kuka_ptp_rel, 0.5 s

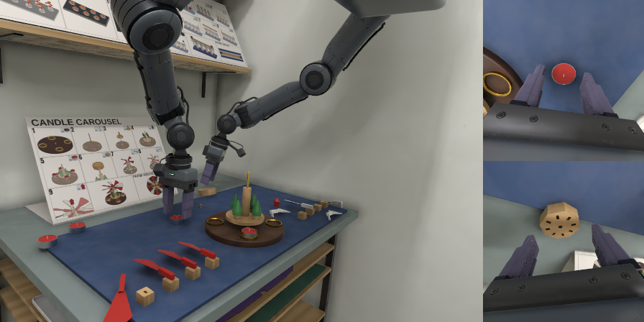R joints 31 5 -17 38 -37 -48 15, 568 -143 915, 15 23 -96, -53 84 12, 82. L joints 46 17 -90 59 -55 -28 43, 425 112 894, 0 0 -100, 99 15 0, 55. Torso joints 717. Base. Camera -207 644 1203, 61 -77 -19, -77 -63 7

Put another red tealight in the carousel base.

L: PTP_REL {A1 -0.86, A2 -1.87, A3 -0.64, A4 -4.27, A5 2.20, A6 1.27, A7 -2.29}
L: GRIP(15.0)
